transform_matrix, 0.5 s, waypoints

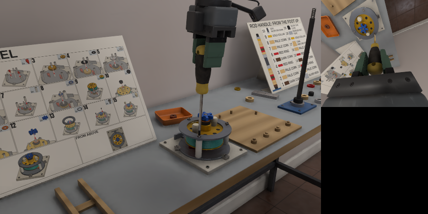R 425 306 993, 3 6 -100, -95 32 -1, 31. Base. Camera 57 778 1119, 68 -63 -36, -68 -73 -1
matrix: -0.318 -0.948 0.029 0.425 -0.946 0.319 0.058 0.306 -0.064 -0.009 -0.998 0.993; gripper: 0.031
base: 0.000 0.000 0.000

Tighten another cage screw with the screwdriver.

matrix: -0.976 -0.212 0.058 0.420 -0.212 0.977 0.009 0.313 -0.058 -0.004 -0.998 0.992; gripper: 0.021
